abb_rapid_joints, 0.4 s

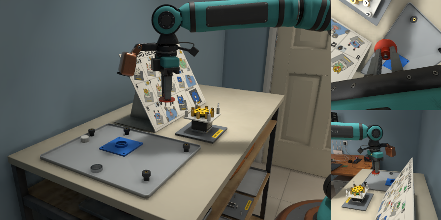R joints -41 6 88 0 86 -16, 558 431 159, 0 0 -100, -84 54 0, 19. Base. Camera -6 1088 399, 62 -72 -32, -76 -65 0
MoveAbsJ [-40.9,5.7,88.2,-0.1,85.9,-16.5], vmax, fine, tool0;
g_MoveTo 18.6;
Set_base [0.0,0.0,0.0];

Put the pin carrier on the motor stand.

MoveAbsJ [-35.7,-3.8,98.8,0.0,84.7,-28.0], vmax, fine, tool0;
g_MoveTo 0.0;
